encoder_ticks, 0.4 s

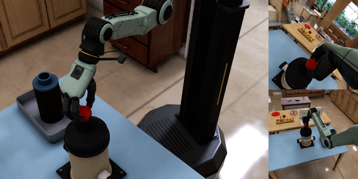R joints -27 28 82 0 -73 0, 676 326 347, 0 0 -100, 89 45 0, 40, tips 18 26 148, 31 86 150, 8 84 149, -13 50 70. Torso joints 842. Camera 903 1094 1155, -35 -65 -67, -88 47 1
1740,2365,2984,2047,1213,2051,40,18,26,148,31,86,150,8,84,149,-13,50,70,842

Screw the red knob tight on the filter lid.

1662,2391,2940,1794,1148,2464,25,23,53,141,29,71,147,8,73,146,-13,51,67,842
